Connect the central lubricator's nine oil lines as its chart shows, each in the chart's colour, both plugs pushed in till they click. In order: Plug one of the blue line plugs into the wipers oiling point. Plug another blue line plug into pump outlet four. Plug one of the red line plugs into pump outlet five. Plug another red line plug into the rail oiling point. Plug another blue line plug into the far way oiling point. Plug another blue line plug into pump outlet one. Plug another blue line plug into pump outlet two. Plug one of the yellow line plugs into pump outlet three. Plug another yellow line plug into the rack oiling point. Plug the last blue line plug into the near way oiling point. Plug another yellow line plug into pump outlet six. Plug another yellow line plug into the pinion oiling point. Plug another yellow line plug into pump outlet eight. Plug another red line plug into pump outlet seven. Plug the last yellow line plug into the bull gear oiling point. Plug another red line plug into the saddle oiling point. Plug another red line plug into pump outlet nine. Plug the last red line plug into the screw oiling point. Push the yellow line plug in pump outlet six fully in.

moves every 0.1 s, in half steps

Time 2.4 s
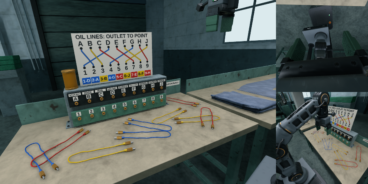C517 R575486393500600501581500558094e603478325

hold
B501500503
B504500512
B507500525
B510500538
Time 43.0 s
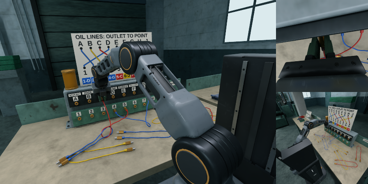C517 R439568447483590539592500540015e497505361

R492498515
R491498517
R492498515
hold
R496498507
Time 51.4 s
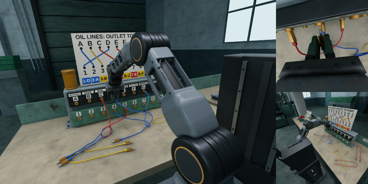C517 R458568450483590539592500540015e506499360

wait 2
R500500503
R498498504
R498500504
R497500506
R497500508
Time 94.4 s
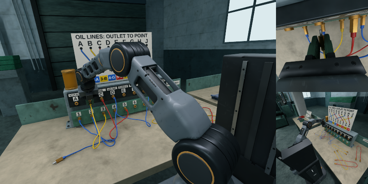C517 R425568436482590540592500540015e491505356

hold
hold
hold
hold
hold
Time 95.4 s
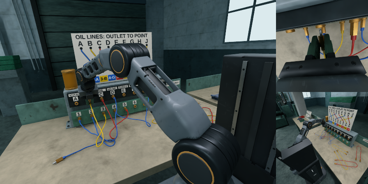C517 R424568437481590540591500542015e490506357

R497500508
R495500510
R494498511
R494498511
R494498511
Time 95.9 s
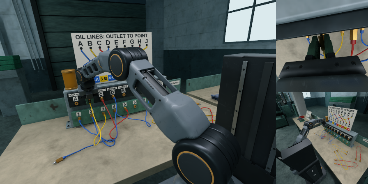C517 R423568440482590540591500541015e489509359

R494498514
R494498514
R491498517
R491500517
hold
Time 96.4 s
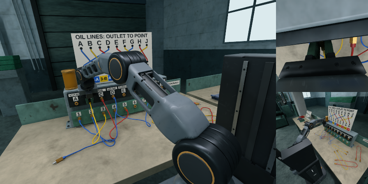C517 R422568441482590539591500541015e488511360

hold
R497498506
R499498501
R499498499
R500498497
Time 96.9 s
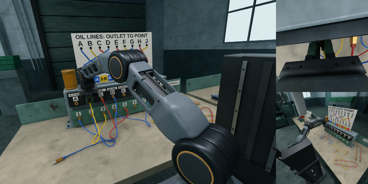C517 R422568441482590540591500541015e488510360

R502498496
hold
hold
R500498500500500500516
R500498503
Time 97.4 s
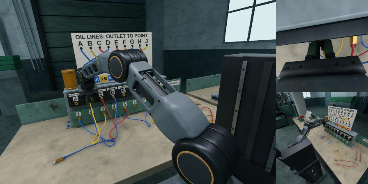C517 R422568441481590540591500542015e489510360

R497498503
R499500501
hold
hold
hold
hold
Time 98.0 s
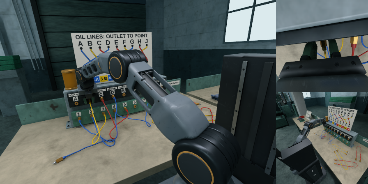C517 R422567441481590540591500542030e488510360

R506488489
R514476471500494500500
R516476438500474500500
R517486413499452499500
R514502404499440499500
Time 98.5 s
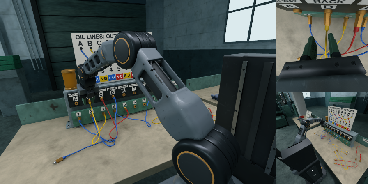C517 R425563426472590534577500563031e495499352

R507516408500434500500
R498526416500432500500
R492532422499432499500
R487536427497434500500
R482540432497432500500
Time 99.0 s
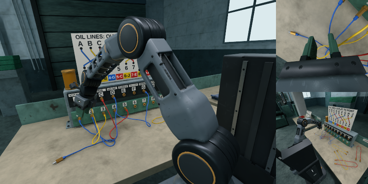C517 R423571405457590511524500597031e500492345

R479544434499432499500
R475544438499432499500
R474546440497432500500
R471548440499432501500
R469552435500434500500
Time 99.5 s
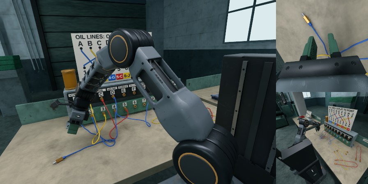C517 R416585387460590483460500592031e493497347

R471554434500436500500
R475554441500446500500
R480552453500458500500
R487542468500478500500
R492530483499494501500
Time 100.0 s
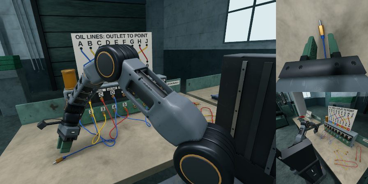C517 R410598374470590469429500570031e483506348

R496514493
R499504499500500500500
hold
hold
R493510496
R488522490
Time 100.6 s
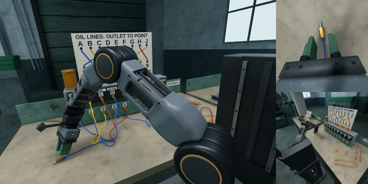C517 R409600374470590469429500570031e481508349

R488528487500498500500
R489526488
R490518493
R496510496
hold
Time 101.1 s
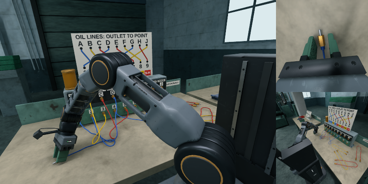C517 R406606371470590469428500569031e478511349

hold
R500500500500500500469
hold
hold
hold
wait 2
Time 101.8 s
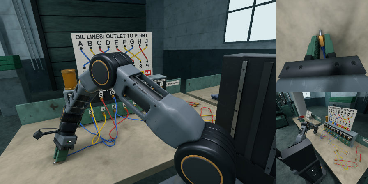C517 R406606371470590469428500569017e478511349

hold
hold
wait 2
R499482501
R498460507500506500500
R501442527500528500500
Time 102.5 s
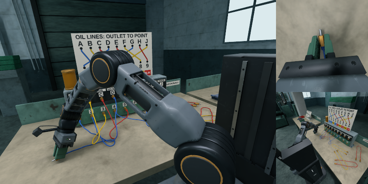C517 R406602372469590469429500571015e479509348

R501436545500550500500
R503442558500560500500
R501452562501564499500
R501460562501566499500
R501462559501568501500
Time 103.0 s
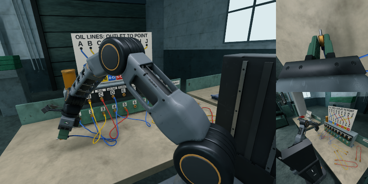C517 R407587387458590490478500598015e487501347

R503462558501568501500
R504464557501566499500
R504464557501566499500
R504464557500568500500
R505464555500568500500
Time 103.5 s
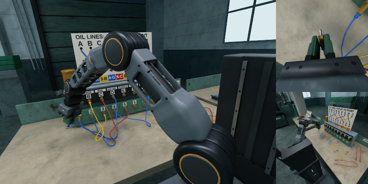C517 R408578401460590515535500594015e489499346

R505462558500566500500
R507460562500568500500
R505462567501566499500
R501472568501558499500
R494486566500546500500
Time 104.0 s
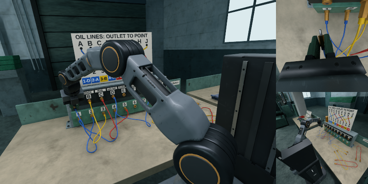C517 R410567421479590537586500550015e485505350

R490502551500526500500
R489508532
R494506514
hold
hold
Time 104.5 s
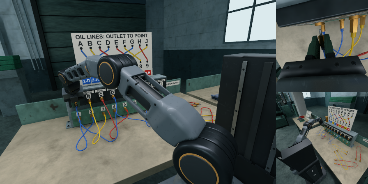C517 R408568429483590540592500540015e481513355

hold
hold
hold
hold
hold
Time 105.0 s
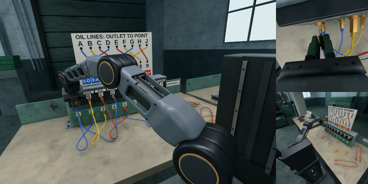C517 R408567428483590540592500540015e481513355

hold
R500498503
R498498504
R498500504
R497500506
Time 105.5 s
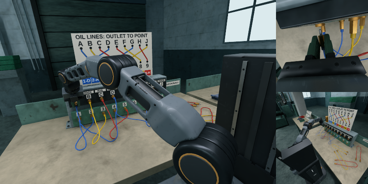C517 R408567429483590540592500540015e481514355

R497500508
R495500510
R495500510501502501500
R495500510
R494498511
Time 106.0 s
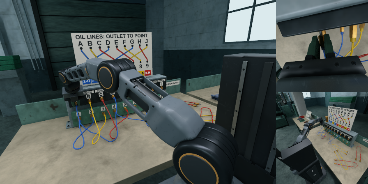C517 R407567432483590540592500539015e480517357

R493498513
R493498513
R494498514
R491500517
R491500517
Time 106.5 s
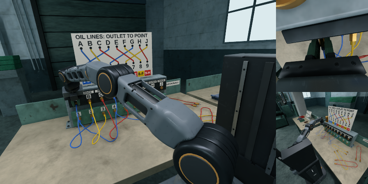C517 R406567434483590539592500539015e478522359

hold
hold
R497498506
R499498501
R500498497
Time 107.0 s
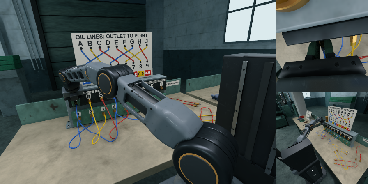C517 R406567434483590540592500540015e478521359

R502498496
hold
hold
R503498497499500499516
R500498500
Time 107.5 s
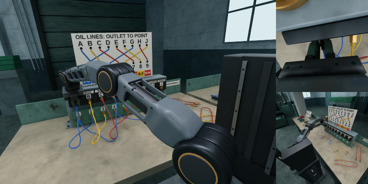C517 R406567434483590540592500540015e479520358

R499498501
hold
hold
R500498503
hold
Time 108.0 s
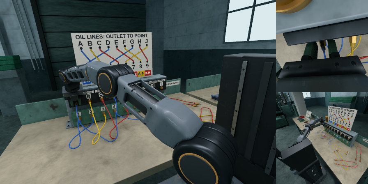C517 R406567434483590540592500540030e478521359

R500502500
hold
hold
hold
R504484493
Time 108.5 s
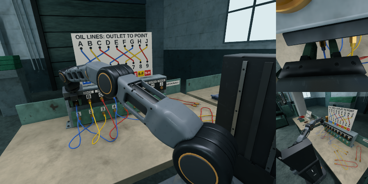C517 R406567434483590540592500540031e478521359

R515468486
R536466483500508500500
R561476486500518500500
R587492493500528500500
R609504496500538500500
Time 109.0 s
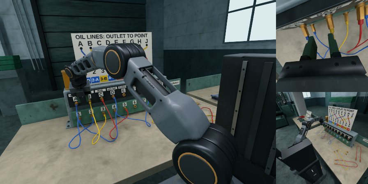C517 R422561431489590542597500524031e487506353

R617510499500546500500
R617512499499548499500
R615514499499546499500
R609512499500542497500
R593510497500534497500
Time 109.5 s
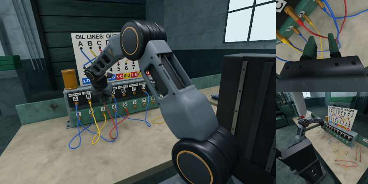C517 R451564430506590543599500486031e501493348

R574508499500524500500
R552506500500516500500
R534504501499510499500
R514502500
hold
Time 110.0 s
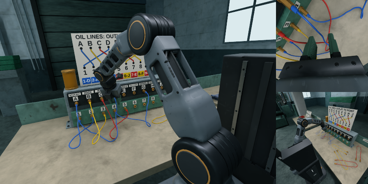C517 R463566430512590542596500472031e506490347

hold
R500500500 B499500500
B493500500
B482500500
B470500500
B458500500
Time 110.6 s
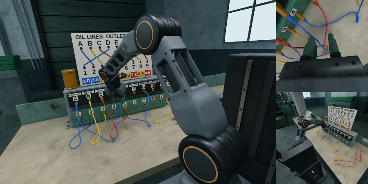C517 R470566433513590542596500472031e513490350

B449500500
B443500500
B439500500
B438500500
B440500499
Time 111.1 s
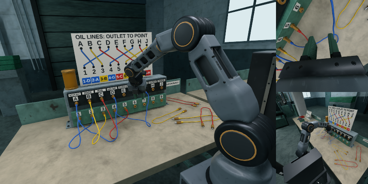C517 R500566446512590542596500472031e541490363

B444500499
B451500499
B462500499
B473500499
B485500500
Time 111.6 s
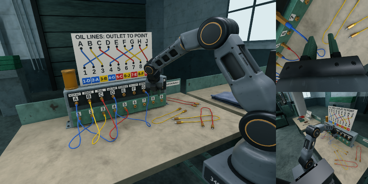C517 R522566457512590542596500471031e563490373

hold
hold
hold
hold
hold
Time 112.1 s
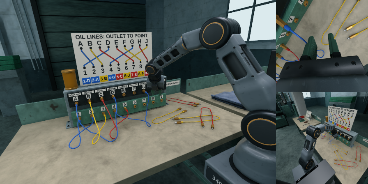C517 R523566457513590542596500472031e565490374

hold
R518510505500506500500
R542524513500514500500
R569542523500526500500
R590554528500536500500
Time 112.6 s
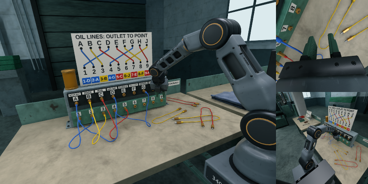C517 R529570459516590541593500464031e566491376

R601560531500546500500
R607562531500552500500
R604562531500550500500
R598562528501546499500
R581558525501536499500
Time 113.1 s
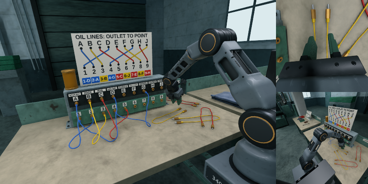C517 R558587468531590530569500427031e571497388

R560552520500526500500
R536542515500514500500
R518532510
R507516504
hold
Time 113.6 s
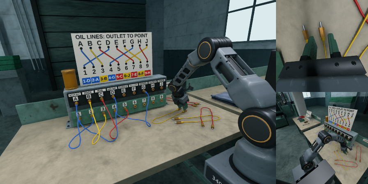C517 R570599472536590524556500417031e572503395

R500498500
hold
R500496500
R500482492
R498464483
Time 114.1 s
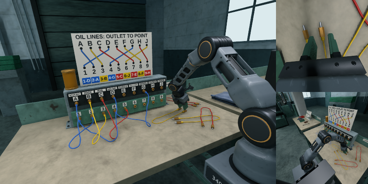C517 R570598471536590524556500417031e573502394

R486448483
R478446488
R483468499
R494492505
R500504506
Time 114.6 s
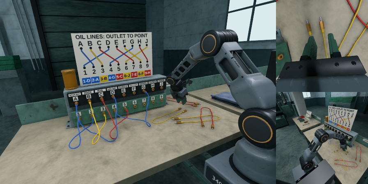C517 R567588469536590524556500417031e573498389

R500502503
hold
hold
R506514503501500499500
R510528505
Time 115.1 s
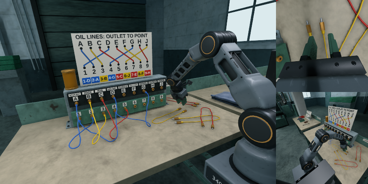C517 R567590470537590525556500417031e572499390

R513534507
R515536508
R518542510
R519548512
R518544513
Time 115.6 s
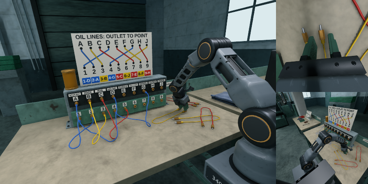C517 R571601473537590525556500417031e573504396

R515534510
R508522506
R503512503
R501504501
hold
R500500500500500500469
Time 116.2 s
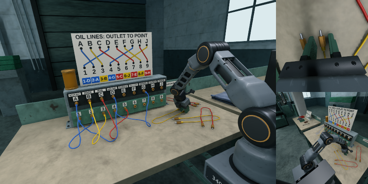C517 R574606474537590525556500417031e573507399

hold
hold
hold
hold
hold
